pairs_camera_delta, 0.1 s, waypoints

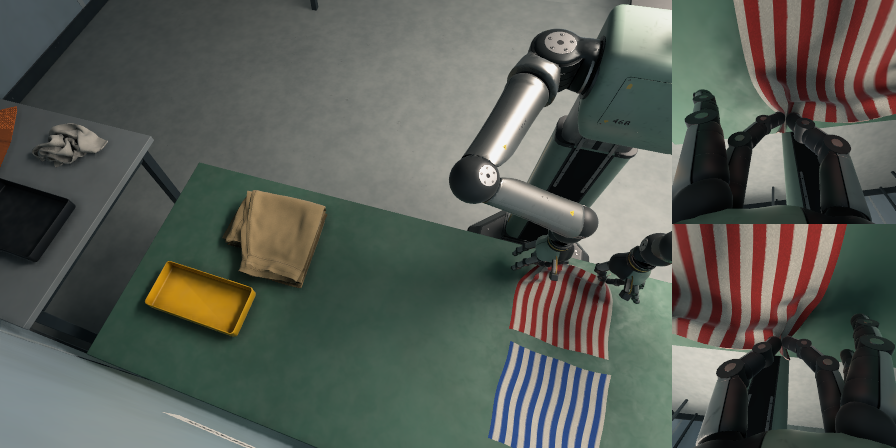R 598 111 1257, 17 44 88, -97 -9 23, 0, tips 0 -12 146, 23 80 144, 0 5 148, -23 77 145. L 756 154 1218, 5 41 91, -87 -42 24, 0, tips 0 11 146, 23 -84 143, 0 -6 148, -23 -83 143. Base. Camera 1280, -10 -47 -88

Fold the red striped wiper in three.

R: position x=-5 y=+7 z=-9 rotation rx=+6.3 ry=+2.0 rz=-1.8 thumb thumb_x=+0 thumb_y=+15 thumb_z=-7 index index_x=+0 index_y=+0 index_z=+0 middle middle_x=+0 middle_y=-23 middle_z=-12 ring ring_x=+0 ring_y=+0 ring_z=+0 | L: position x=-5 y=+7 z=-9 rotation rx=+6.7 ry=+2.0 rz=-1.8 thumb thumb_x=+0 thumb_y=-16 thumb_z=-7 index index_x=+0 index_y=-3 index_z=-3 middle middle_x=+0 middle_y=+23 middle_z=-12 ring ring_x=+0 ring_y=+2 ring_z=+1 | base forward=+0 left=+1 turn_left=+0.0
